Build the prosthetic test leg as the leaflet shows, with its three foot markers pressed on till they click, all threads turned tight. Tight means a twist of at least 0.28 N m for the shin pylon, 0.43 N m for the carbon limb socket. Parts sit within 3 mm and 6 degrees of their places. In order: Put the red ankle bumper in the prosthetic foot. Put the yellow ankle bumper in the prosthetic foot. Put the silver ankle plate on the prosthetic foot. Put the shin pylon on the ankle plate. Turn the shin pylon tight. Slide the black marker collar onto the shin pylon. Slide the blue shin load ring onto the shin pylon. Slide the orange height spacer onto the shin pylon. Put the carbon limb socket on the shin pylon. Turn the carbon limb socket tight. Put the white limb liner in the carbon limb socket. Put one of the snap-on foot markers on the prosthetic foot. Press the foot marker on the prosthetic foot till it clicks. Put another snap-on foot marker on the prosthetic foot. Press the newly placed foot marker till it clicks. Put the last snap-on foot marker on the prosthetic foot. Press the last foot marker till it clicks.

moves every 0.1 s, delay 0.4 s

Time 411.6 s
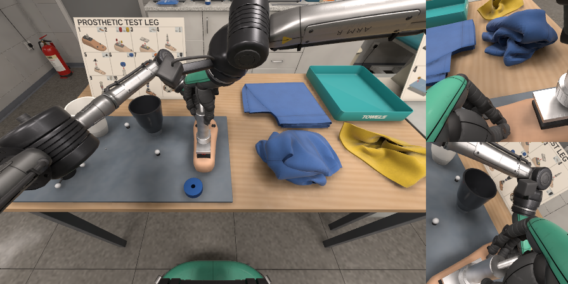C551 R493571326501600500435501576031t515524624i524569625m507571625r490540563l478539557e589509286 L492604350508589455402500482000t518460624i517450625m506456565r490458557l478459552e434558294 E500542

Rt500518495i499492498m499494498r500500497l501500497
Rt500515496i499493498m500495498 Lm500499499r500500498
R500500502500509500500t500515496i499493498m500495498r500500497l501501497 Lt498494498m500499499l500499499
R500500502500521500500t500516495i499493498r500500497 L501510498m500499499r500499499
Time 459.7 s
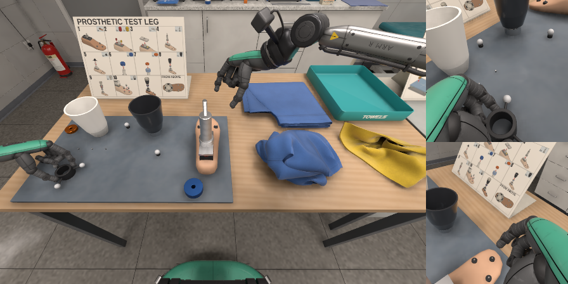C551 R508572346459588477450500587045t515506624i515587625m506543574r490540566l479539560e604530280 L391611311541589479454500411023t515480624i515427625m506456573r490460565l479461559e372533228 E500542

Lt501493499i501507499m500500497r500500497l500500498
Lm500500497l500500498
Rt500502500i500498500 L500498500m500500497r500499498l500499498
Rt500505500i500495500 L501490500m500500497l500499498
L504479500500501500500
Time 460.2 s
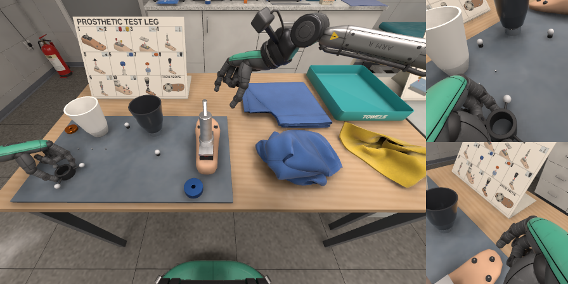C551 R508572346459588477450500587045t515506624i515587625m506543574r490540566l479539560e604530280 L391611311541589479454500411022t515480624i515428625m506456568r490460560l479460555e372533228 E500542

Rt500504500i500495500 L514472502500505500500t500493499m500499499r499499499l500499499
Rt500504500i500495500 L526469504500508500500
Ri500495500 L536468506500511500500
Rt500504500i500495500 L543467506499513499500t501492499i501509499r500499499
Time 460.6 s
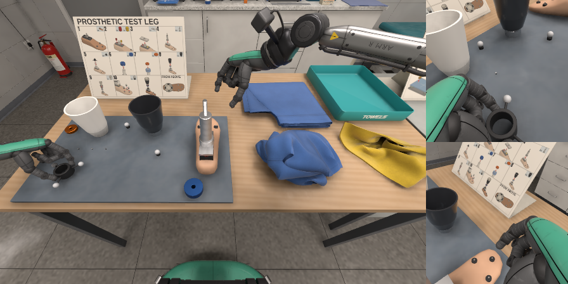C551 R508572346459588477450500587040t515509624i515584625m506543574r490540566l479539560e604530280 L391609311541589479454500411023t515480624i515428625m507456564r490459558l479459552e372532227 E500542

Rt500504500i500495500 L547467507499514499500t501490498i501510498
Rt500504500i500495500 L547468507500514500500t500488498i501512498m500500499r500499499
Rt500504500i500495500 L547468507500514500500t501486497i502514497l500500499
Rt500504500i500495500 L547468507500514499500t500492499i501508499r500499499
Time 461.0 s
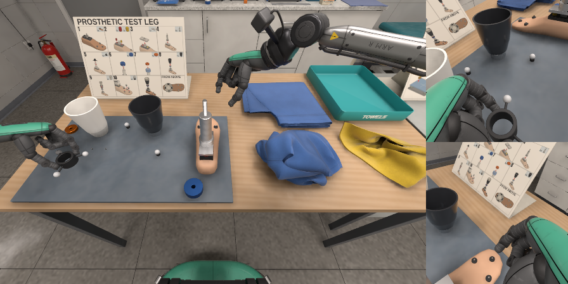C551 R508572346459588477450500587033t515513624i515578625m506543574r490540566l479539560e604530280 L403596313537589474443500418024t515480624i515428625m506455564r490458557l478459552e372530227 E500542

Rt500504500i500495500 L547468506500514499500t501490498i501510498e509524534
Rt500504500i500495500 L547468506500514500500t501488498i501512498e513520539
Rt500504500i500494500 L547467507500514500500t501493499i501508499
Rt500504500i500494500 L547468507500514499500
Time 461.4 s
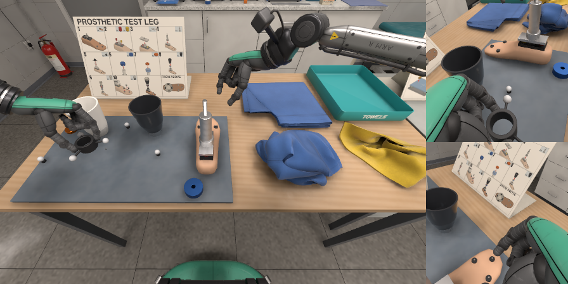C551 R508572346459588477450500587025t515518624i515572626m506543574r490540566l479539560e604530280 L423582316531589466427499432023t515480624i515428625m507455563r490457556l478459551e372539234 E500542

Rt500504500i500494500 L547468506500514499500m500500501r500500501l501500501
Rt499504500i500494500 L548468506500514500500t500493499
Rt500505500i501494500 L549470507500514500500
Rt500505500i501494500 L551474507500514499500e538493544
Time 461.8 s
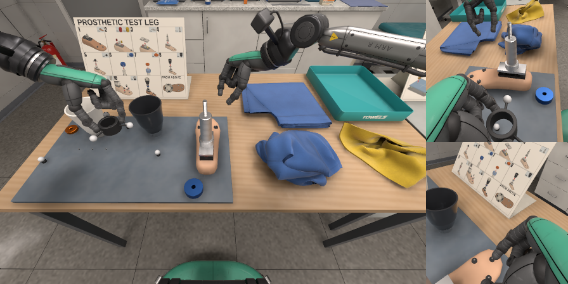C551 R508572346459588477450500587017t515523624i515565626m506543574r490540566l479539560e604531280 L443568319523589460414499448023t515480624i515428626m507455563r490457556l478459551e378549251 E500542

Rt500505500i501494500 L553481506500514499500
Rt500505500i501494500 L554487506500514500500t500491499i501509498
Rt500505500 L555495507501514500500t500489498i501511497r500500499
Rt500505500i500497499 L553501507501513500500t501487498i501513497m500500499l500500499
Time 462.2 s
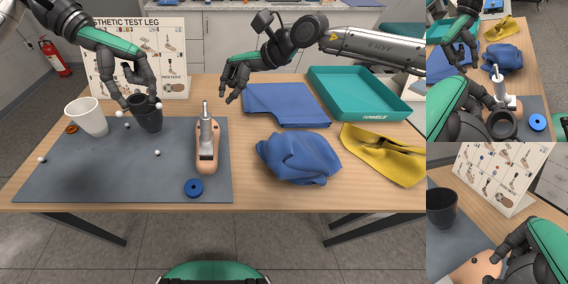C551 R508572346459588477450500587008t515528624i516558626m506543574r490540566l479539560e604531280 L463555322515588456405499468024t515480624i515428626m506455564r490457557l478459552e391551272 E500542

Rt500505500 L539514504500509499500t501485497i501514497
Rt500505500 L521527502500505499500t502483497i502515497
Rt500506500 L507530501t502482496i503516496
Rt500507500 L501525500t501485497i502514497e495509496
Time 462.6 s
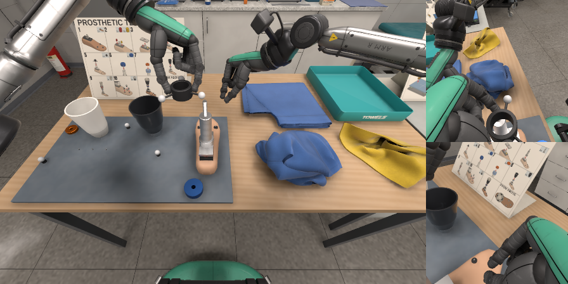C551 R508572346459588477450500587000t515534624i517551625m506543574r490540566l479539560e604531280 L486551325505588454401499489023t515480624i515429625m506455564r490457556l478459552e411548288 E500542

Rt500503499i500501500 L499514500t500491498i501509498e495504497
L499505500t500493499i500507499
Li501507499
Rt500503499 Lm500500501l500500501
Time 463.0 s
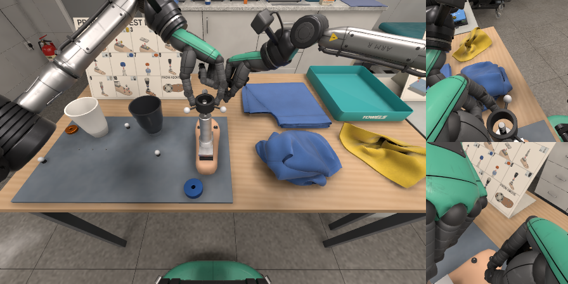C551 R508572346459588477450500587000t515538625i517549625m506543574r490540566l479539560e604531280 L495561326501588453400499496023t515480624i515428625m507455563r490457556l478459551e421551292 E500542

Rt500505499i499500500l500501500
Ri499500500m500500499r500500499
Ri500501500l500500499
Rt501506498i501497499m500500499r500500499l500500499
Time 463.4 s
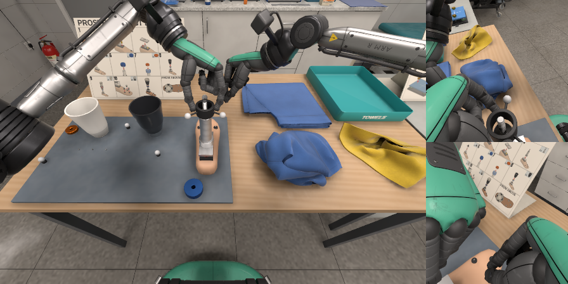C551 R508572346459588477450500587000t515537625i517549625m506543574r490540566l479539560e604531280 L495564326502588453400500495024t515480624i515428625m507455563r490457556l478459551e419552291 E500542

Rt500504499i500498500m500500498r500500498l500500498
Rt501502499i500501500m500500499r500500499l500500499
Rt501506498i501496499
Rm500500498r500501499l501500499 L500500499
Rm500500497r500501498l501501498 L500502500
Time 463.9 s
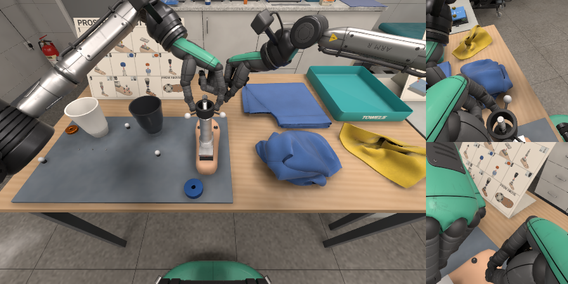C551 R508572346459588477450500587000t515539625i517549625m506543573r490540565l478539559e604531280 L495564326502588453400500495024t515480624i515428625m506455564r490457556l478459551e419552291 E500542

Ri500495498r500500497 L501504500500501501500
Rm500500498r499500498l500501498 L501504500
Ri500496499l500500499 L500503500500500500500
Rr500501499 L499504500
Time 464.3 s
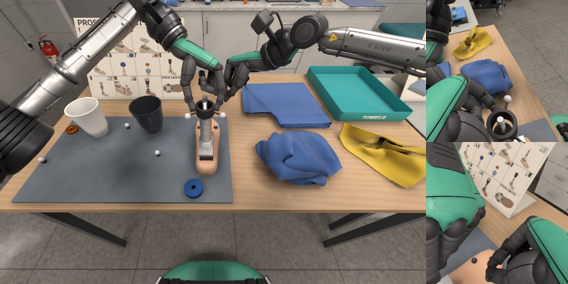C551 R508572346459588477450500587000t515540624i517551626m506544571r490541564l479539557e604531280 L495564326502588453400500495024t515480624i515428625m506455564r490457556l478459551e419552291 E500542

Rt500504499 L500503500
L500503500
L500503500
Rt501504498 L500504500
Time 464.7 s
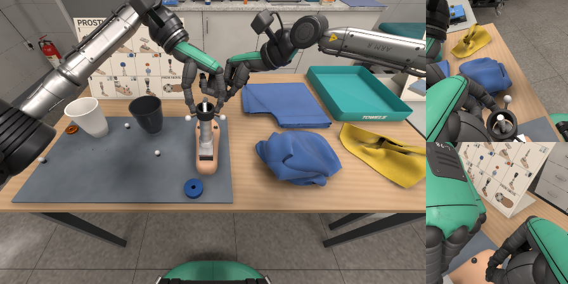C551 R508572346459588477450500587000t515540624i517551626m506544569r490541561l479540555e604531280 L495566326501588453400499496024t515480624i515428625m506455564r490457556l478459551e419553291 E500542

L500503499
Ri501496499
Ri501497499
hold
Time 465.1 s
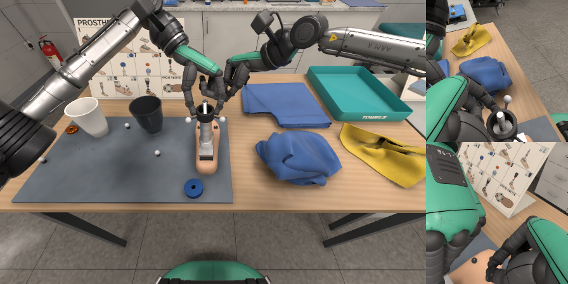C551 R508572346459588477450500587000t514540624i517551625m506544569r490542561l479540555e604531280 L495567326501588453400499496024t515480624i515428625m506455564r490457556l478459551e419553291 E500542

hold
hold
Rt500504499 L500501500
L500510500
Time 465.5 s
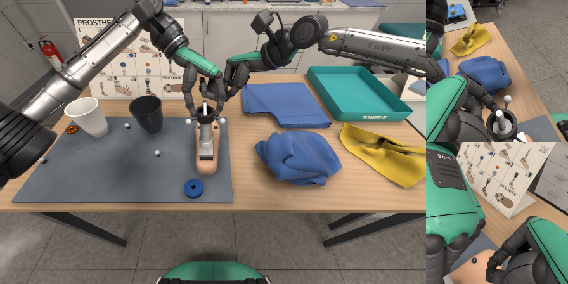C551 R508572346459588477450500587000t515539624i517550625m506544569r490542561l479540555e604531280 L495568326501588453400499496024t515480624i515428625m506455564r490457556l478459551e419554291 E500542

Ri500499499 L500521500
L500529499
Rt500504499i500500499 L500532499
Ri500501500m500500501r500500501 L500529500
Rl500500501 L500523500t501494499i501506499
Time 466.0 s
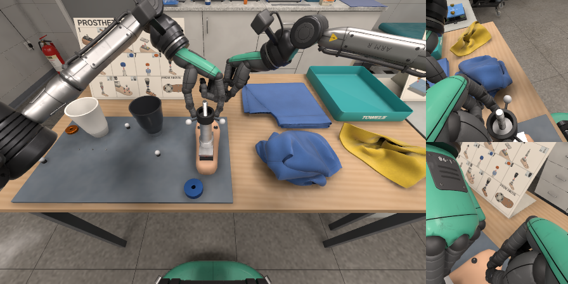C551 R508572346459588477450500587000t514538624i518549625m506544569r490542561l479540555e604531280 L495570326501588453400499496024t515480624i515428625m506455564r490457556l478459551e419555291 E500542

Rt501504498 L500512500t500498500i500502500
L500503499t500501500i500499500
Lt500501500i500499500
Lt500502500i500498500
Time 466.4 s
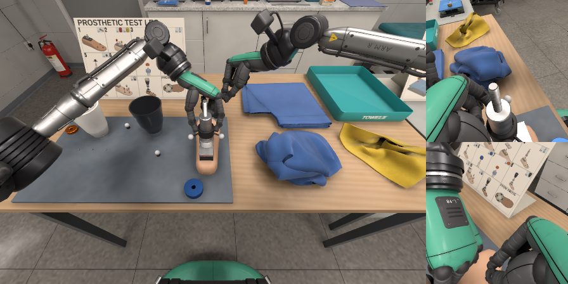C551 R508572346459588477450500587000t514537624i517549625m506544569r490541561l479540555e604531280 L495582326501588453400499496024t515480624i515428625m506455564r490457556l478459551e419560288 E500542

Rm500500499r500500499l501500499 L500500500t500502500i500498500
Lt500505500i500494500m500500502r500501501l500501501
Rl500500499 Lt500506500i500493500m500501505r500501502l501501504
Lt500504500m500500506r500502506l501501503
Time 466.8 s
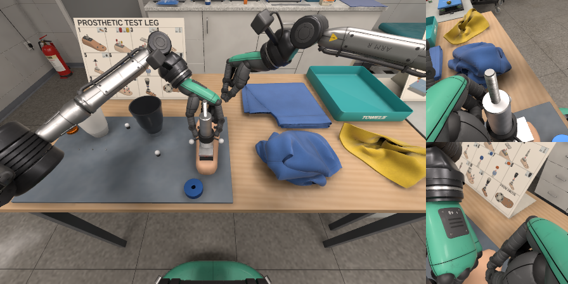C551 R508572346459588477450500587000t515537624i518548625m506544570r490541562l478540556e604531280 L495586326501588453400499496026t515482624i515426625m506455564r490457556l478459551e419562288 E500542

Lm500500506r500501504l501502504
Lm500501505l501502503
Lm500501504r500500502l501501503
hold
Lr500500502
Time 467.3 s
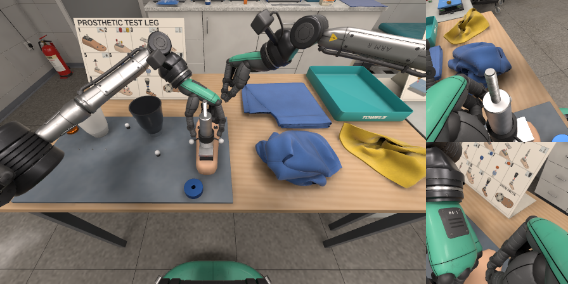C551 R508572346459588477450500587000t515537624i518548625m506544569r490541561l479540555e604531280 L495586326501588453400499496035t514488624i515419626m506456568r490459559l478460554e419562288 E500542

Lr500500502l500500501
L500498500l500500501
Rt500504499i500501500 L500492500r500500502
Ri501501500 L500485501
L500479506r500501501e503487507
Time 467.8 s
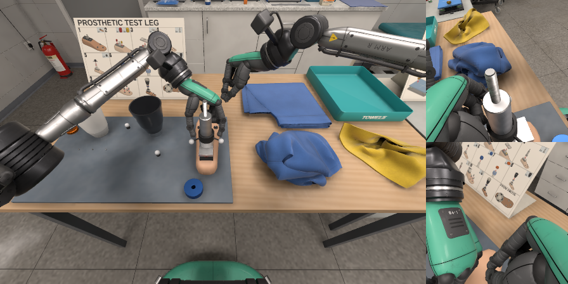C551 R508572346459588477450500587000t515537624i518548625m506544569r490541561l478540555e604531280 L495586326501588453400499496035t514488624i515419625m506456574r490459563l479461558e419562288 E500542

Ri500502500 L499474511
Ri500502500 L494467518500499501500
R500498499t500503499i500502500 L486463521501496501500
R497491494501500498500t500494500i499512502m500500501r500500501l501500501 L470474518503491502500
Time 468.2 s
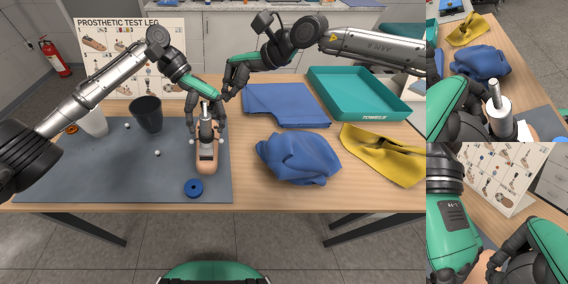C551 R508572346459588477450500587000t514537624i518548625m506544569r490541561l478540555e604531280 L495582327501588453400499496035t514488624i515419625m506456574r490459565l479461559e419561288 E500542

R493483487503500496500t499477501i498525504m500500504r500499503l500500502 L454488513504488504500
R486476475505500493500t500468500i497542502m500500505r500498504l500500503e499476497 L446496510504486504500
R481474466505500490500t500474500i498531500m500500504 L445499509505485504500e461496479
R478480458506500489500t501487499i499522497r500500502l500500502 L446500508505485504500e463495478
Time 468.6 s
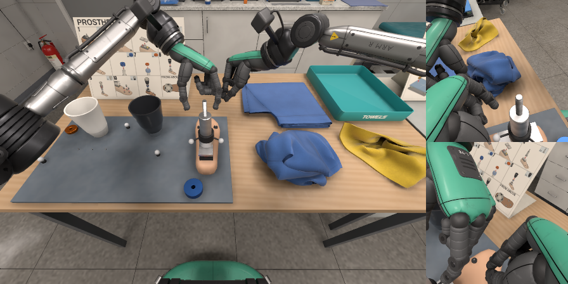C551 R508571346459588477450500587000t514537624i518549625m506544569r490541561l478540555e603530280 L490567334502589454400498492035t514488624i515418625m506456574r490460566l479461559e421552292 E500542

R476490454506500489500 L447499508504485504500e467495477
R476498452506500488500i499505498 L447500509504485504500
R475502453506500488500i500499499l501499501 L447499509505485504500
R476512455506500488500t500501500i500497499 L446500509505486504500
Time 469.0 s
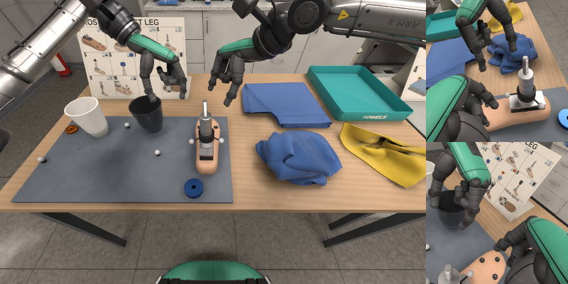C551 R502562335470594483451500587042t514506624i516583629m506543574r491539565l478540558e604522279 L468566339506592461405494470035t514488624i515418625m506456574r490460566l479461559e407550285 E500542

R478523458506499487500 L447500508504486504500
R482534466507499487500 L447499509504485505500
R486543475507500488500 L447500509505485505500
R490549483506500489500t500501500i500499500 L447500509505485504500e485492481
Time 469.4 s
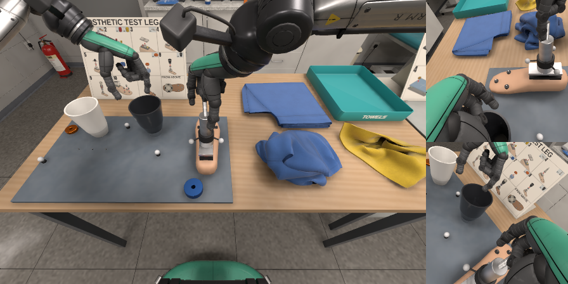C551 R492562315486599493451499587047t515504624i515589626m506543574r491540566l479539559e597511281 L445566343509595469414492449035t514488624i515418625m506456574r490460566l479461559e394548275 E500542

R492551487506500489500 L447501509505485504500e487492482
R494549490506500490500 L447503509505485505500e489494484
R495545491505500491500 L448507508505484505500e490497484
R496535493504500493500 L450513508505484505500e491499484
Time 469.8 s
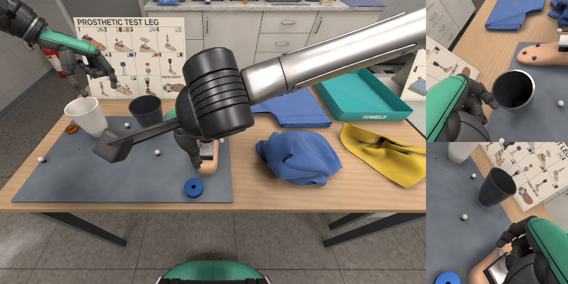C551 R486578302505600503450500587045t515505624i515588625m506543574r491540566l479539560e581507288 L422566347509597478428491431035t514488624i515418625m506456574r490460566l479461559e386546267 E500542

R497523495503500495500 L452518508505484504500e492499483
R499511497 L455526507505483505500e493503483
R500503499 L458531506505483505500e494505484
L464535505505485504500e495505485
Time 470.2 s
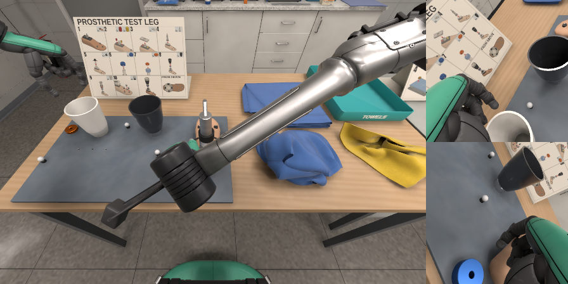C551 R484598298519598511450500587044t515506624i515587625m506543574r491540566l479539560e563512294 L399568350507599486447492416035t514488624i515418625m506456574r490460566l479461559e381544259 E500542

L469535504505486504500e495503487
L478529503504489504500
L486521502503493502500
L494510501
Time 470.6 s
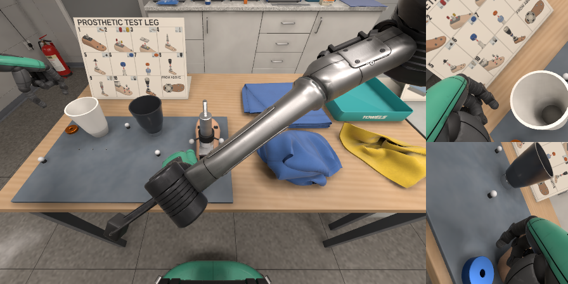C551 R484603297522597513451500587044t515506624i515587625m506543574r491540566l479539560e556515296 L379580354503600495470496405035t514488624i515418625m506456574r490460566l479461559e378545253 E500542

L499503500500499501500
hold
L501500500
R500501500
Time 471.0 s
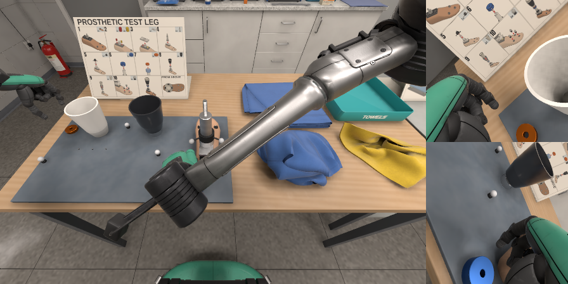C551 R484603297522597513450500587044t515506624i515587625m506543574r491540566l479539560e556515296 L370591355500600500483500401035t514488624i515418625m506456574r490460566l479461559e377546249 E500542

R502506500
R504512500
R504516500
R504516501e501513503
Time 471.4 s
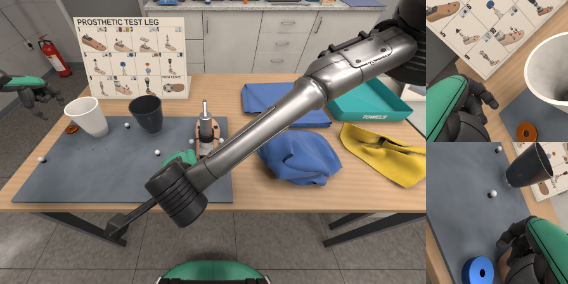C551 R484603297522597513451500587044t515506624i515587625m506543574r491540566l479539560e556515296 L370591355499600500484499401035t514488624i515418625m506456574r490460566l479461559e377546249 E500542

R504515501e502517503
R503512501e504516503
R502507501e504510502
hold
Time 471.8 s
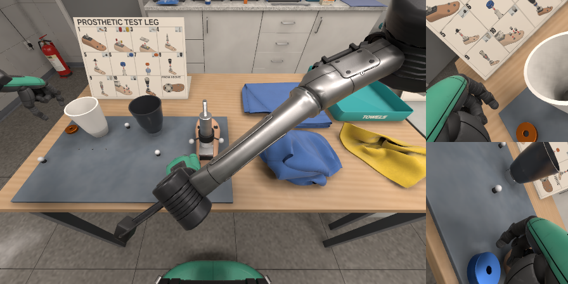C551 R485608297522597513451500587044t515506624i515587625m506543574r491540566l479539560e556517296 L370591355499600500484499401035t514488624i515418625m506456574r490460566l479461559e377546249 E500542

hold
R500500499500500499500t500504500i500497500
Rt500506500i500495500
Ri499495500
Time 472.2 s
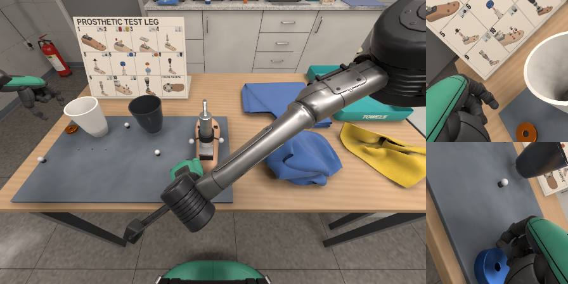C551 R486612298522597513451500587044t515506624i515587625m506543574r491540566l479539560e557523297 L370591355499600500483499401035t514488624i515418625m506456574r490460566l479461559e377546249 E500542

Rt500505500i499495500
Rt500504500i500495500
Rt500504500i500495500
Rt500503500i501500500
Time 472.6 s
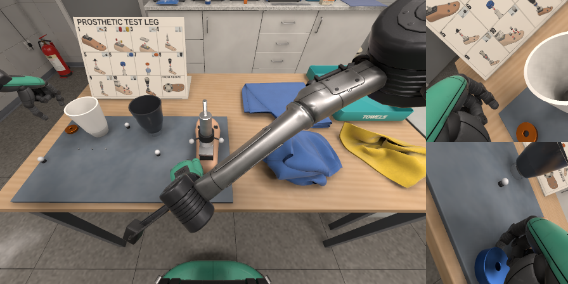C551 R486612298523597513451500587038t515510624i515583625m506543574r491540566l479539560e557523298 L370591355499600500484499401035t514488624i515418625m506456574r490460566l479461559e377546249 E500542

Rt500504500i500501500
Rt500502500i500496500
Rt501508500i501489499m500500498r499500498l500500498
Rt501515498i501483497m500500497r500500497l500500497
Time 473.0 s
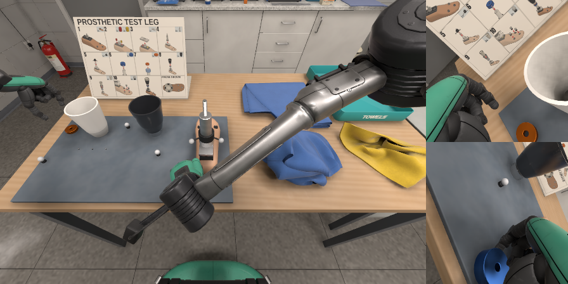C551 R486612298523597513451500587031t515515624i515579625m506543574r491540566l479539560e557523297 L370591355499600500484499401035t514488624i515418625m506456574r490460566l479461559e377546249 E500542

Rt501517497i502483497m500500497r500500497
Rt501518497i502482497m500500497r500500497l501500497
Rm500500497r500500497
Rm500500497r500500497l501501498
Rm500500497r500500497l500500498
hold
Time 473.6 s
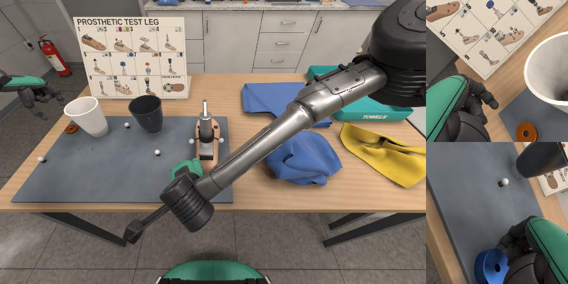C551 R486612298523597513451500587029t515517624i515577625m506543571r490540563l479539557e557523297 L370591355499600500483499401035t514488624i515418625m506456574r490460566l479461559e377546249 E500542

R500498500m500500497r500501498l500500498
R500490500
R500480501
R500470500500502500500m500501498r499501499l500501499
R500463499500504500500
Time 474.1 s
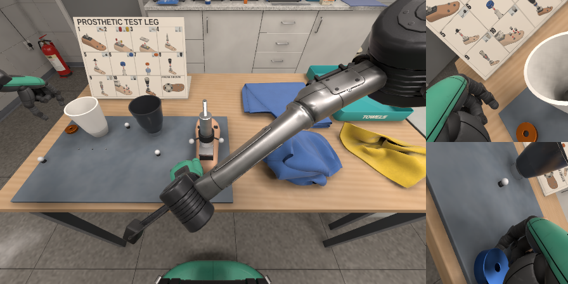C551 R486612298523597513451500587029t515517624i515577625m506544567r491540559l479539554e557523297 L370591355499600500484499401035t514488624i515418625m506456574r490460566l479461559e377546249 E500542

R500456500500507500500
R499451500500510500500r500501499l500501499
R499449501500511500500
R500448502500511500500
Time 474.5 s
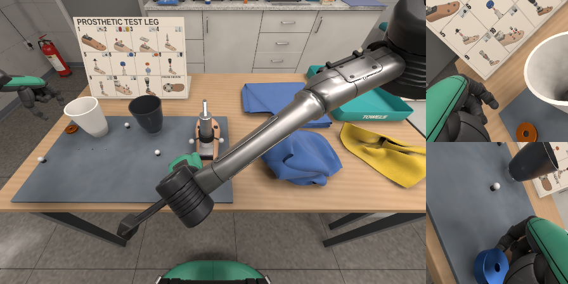C551 R486605298523597512451500587029t515517624i515577625m506544564r490541558l479540552e559519297 L370591355499600500483499401035t514488624i515418625m506456574r490460566l479461559e377546249 E500542

R502448506500511500500
R504450511500511499500
R507454520499512499500
R509458528500512500500
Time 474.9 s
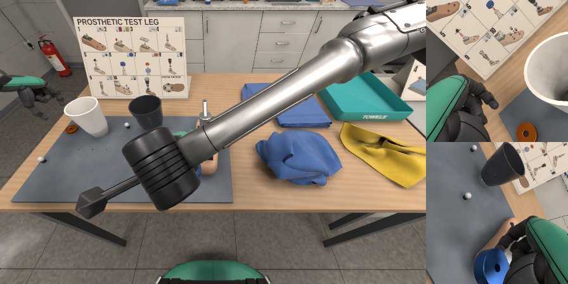C551 R486585298524597510463500593029t515517624i515577625m506545563r490542556l478541551e561510294 L370591355499600500484499401035t514488624i515418625m506456574r490460566l479461559e377546249 E500542

R512464534500511500500
R514470538500511499500
R514478537500510500500
R512488533501509500500
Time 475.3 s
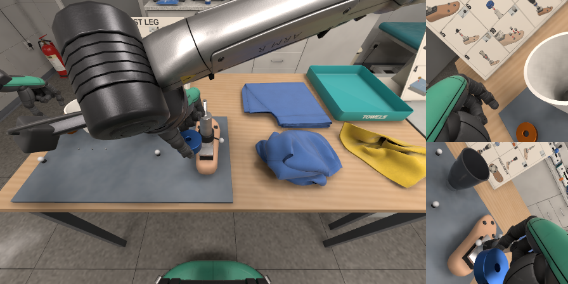C551 R488564303526597505479500598029t515517624i515577625m506545563r490542556l478541551e564502290 L370591355499600500484500401035t514488624i515418625m506456574r490460566l479461559e377546249 E500542

R508502521
R503512508
R500510501
R500504499
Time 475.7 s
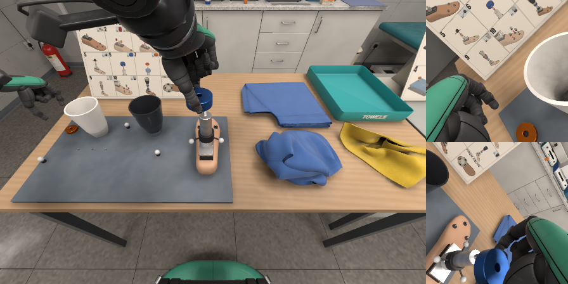C551 R493551318526597500495501600029t515517624i515577625m506545563r490542556l478541551e567499288 L370591355499600500483499401035t514488624i515418625m506456574r490460566l479461559e377546249 E500542

hold
R500500499500501500500
R500499500
hold
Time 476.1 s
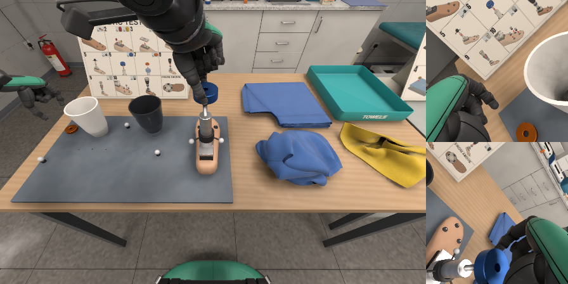C551 R495553324526597500500500600029t515517624i515577625m506545563r490542556l478541551e568501289 L370591355499600500484499401035t514488624i515418625m506456574r490460566l479461559e377546249 E500542

hold
R500501500
R499503501499501500500
R499504501
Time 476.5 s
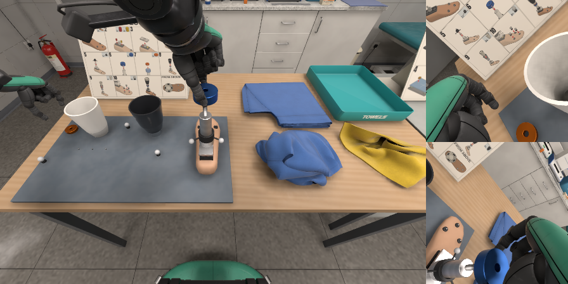C551 R495554323526597500501500600029t515517624i515577625m506545563r490542556l478541551e568501289 L370591355499600500484499401035t514488624i515418625m506456574r490460566l479461559e377546249 E500542

R499503501499501500500
R499502501
R500503500
R500503499
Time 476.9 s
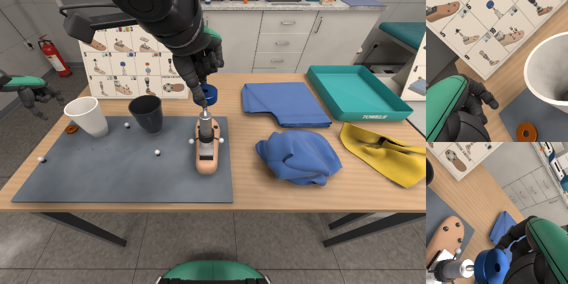C551 R495555324526597499501501600029t515517624i515577625m506545563r490542556l478541551e567502289 L370591355499600500484499401035t514488624i515418625m506456574r490460566l479461559e377546249 E500542

R500503499
R500503500
R500503500
hold
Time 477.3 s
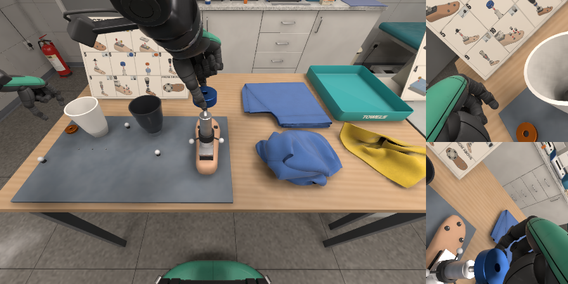C551 R495556324526596498502501600029t515517624i515577625m506545563r490542556l478541551e567502290 L370591355499600500483499401035t514488624i515418625m506456574r490460566l479461559e377546249 E500542

hold
Rt502518497r500501499
hold
R500501500
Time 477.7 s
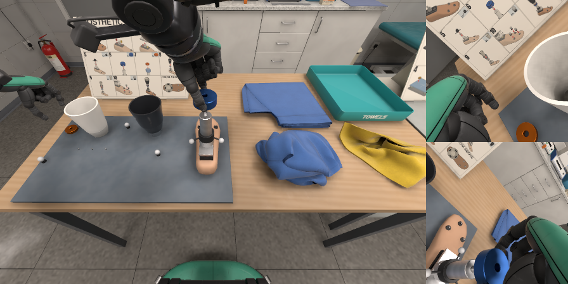C551 R494558324526597498502501600029t515517624i515577625m506545563r490542556l478541551e567503290 L370591355499600500484499401035t514488624i515418625m506456574r490460566l479461559e377546249 E500542

R500508500
R500516499
R500519499
R500517500t501514498i501487498
R501510500t500505500i500495500
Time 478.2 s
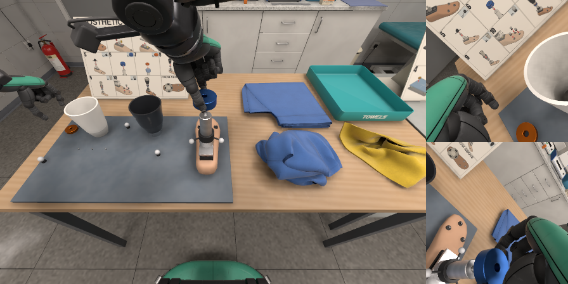C551 R494558324526597498502501600029t515517624i515577625m506545563r490543556l478541551e567503290 L370591355499600500484499401035t514488624i515418625m506456574r490460566l479461559e377546249 E500542

Rt500499500i500501500
Rt500499500i500501500
Rt500498500i500502500
Rt500498500i500502500
